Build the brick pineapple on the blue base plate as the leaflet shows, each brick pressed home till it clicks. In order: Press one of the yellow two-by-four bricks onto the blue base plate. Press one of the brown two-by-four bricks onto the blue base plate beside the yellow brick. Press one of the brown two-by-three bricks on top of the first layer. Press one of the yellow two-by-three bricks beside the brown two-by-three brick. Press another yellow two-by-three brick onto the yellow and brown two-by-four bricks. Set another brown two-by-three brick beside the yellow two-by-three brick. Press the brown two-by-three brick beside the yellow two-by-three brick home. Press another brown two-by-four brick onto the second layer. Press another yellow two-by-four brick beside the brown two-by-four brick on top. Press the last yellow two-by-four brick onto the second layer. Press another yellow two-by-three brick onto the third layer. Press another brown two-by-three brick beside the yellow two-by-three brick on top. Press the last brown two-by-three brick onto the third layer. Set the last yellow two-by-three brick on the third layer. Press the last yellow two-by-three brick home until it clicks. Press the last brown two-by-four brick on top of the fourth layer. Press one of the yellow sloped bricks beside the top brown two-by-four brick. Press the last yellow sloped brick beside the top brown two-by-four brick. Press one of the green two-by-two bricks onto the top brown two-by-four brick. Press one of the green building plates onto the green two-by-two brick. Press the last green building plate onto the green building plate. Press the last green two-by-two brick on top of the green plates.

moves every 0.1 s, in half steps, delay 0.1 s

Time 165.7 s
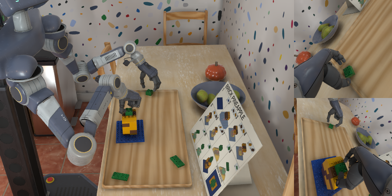C532 R477715566498600505567498574020t517522607i517570608m506545562r490542556l478542551e442690472 L500735648500600500409500542051t515486624i524421625m506421625r490460566l479461560e408716658

R494490439500464497500m500498507l501497504
R490502410500450497500m500500506l501499505
R489510390500440497500m500501505r500500502
R490518383500438497500r500500502l500500503
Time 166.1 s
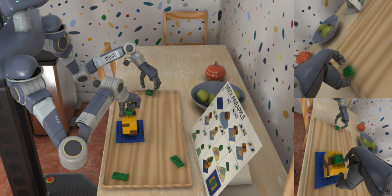C532 R476714551498600504542497591022t517521607i517572608m506543571r490540562l479539556e430689460 L500735648500600500409500542051t515486624i524421625m506421625r490460566l479461560e408716659

R491526381500440497500r500500502
R490534383498442499500m500500501r500500502l500500502
R488540384497444498500r500500502e465494480
R488546384497442498500l500500501e477488484
